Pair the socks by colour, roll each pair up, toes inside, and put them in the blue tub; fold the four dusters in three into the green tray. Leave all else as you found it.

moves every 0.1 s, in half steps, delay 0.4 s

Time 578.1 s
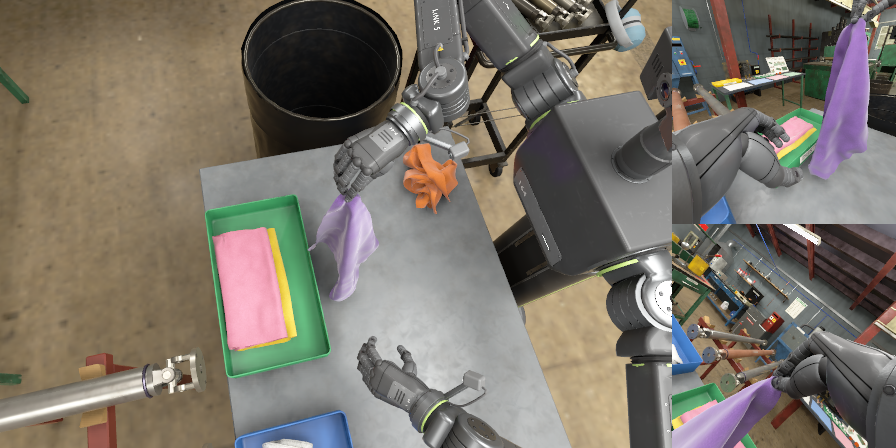C569 R514643315457583465436444447000t512533604i517543606m504539605r489538602l476540591e554623419 L533685263502576565597514481038t513486605i518436605m504435605r489435602l477433592e624659201

B447516500
B449516500
R493504500 B457513500
B470509499
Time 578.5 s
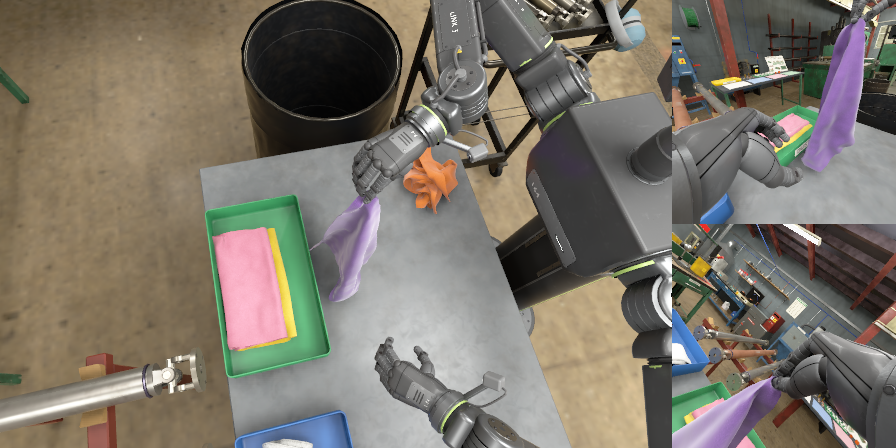C569 R525644315457583465436445447000t512533604i517543606m504539605r489538602l476540591e563622419 L544685262503576565597514480038t513486605i518436605m504435605r489435602l477433592e633659200

B486504500
hold
hold
hold
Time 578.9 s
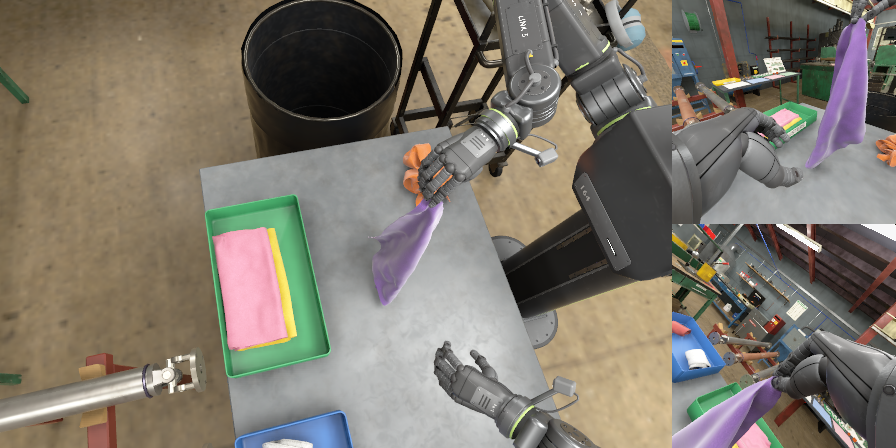C569 R548643313456583465436444447000t512533604i517543606m504539605r489538602l476540591e585623417 L567684261502575566597515480038t513486605i518436605m504435605r489435602l477433592e654659199

hold
hold
hold
hold
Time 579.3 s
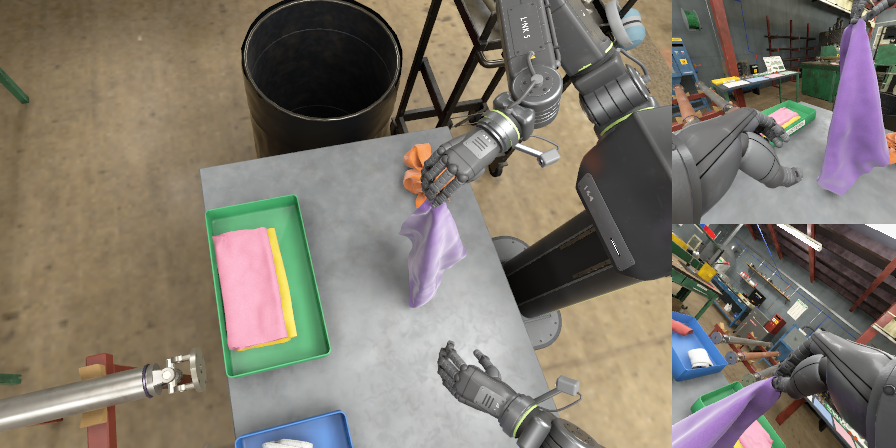C569 R547644313457583465436445447000t512533604i517543606m504539605r489538602l476540591e588623417 L566685261503576565597514480038t513486605i518436605m504435605r489435602l477433592e658659199

hold
hold
R491492492499502502500 L497500498504498498500
R479486481497502505500 L488502492508494498500
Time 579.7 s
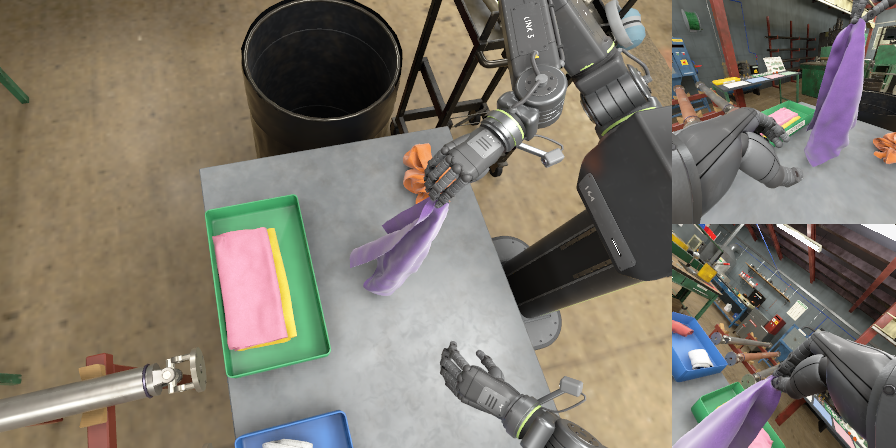C569 R549643313457583465436444447000t512533604i517543606m504539605r489538602l476540591e589623417 L568684261502576565597514480038t513486605i518436605m504435605r489435602l477433592e658659199

R462482471494504506500 L479504489514492497500
R453480465493504507500 L472508484518490495500
R447478461492506509500 L470508483519490493500
R445476460492506509500e476496452 L470508483519488493500
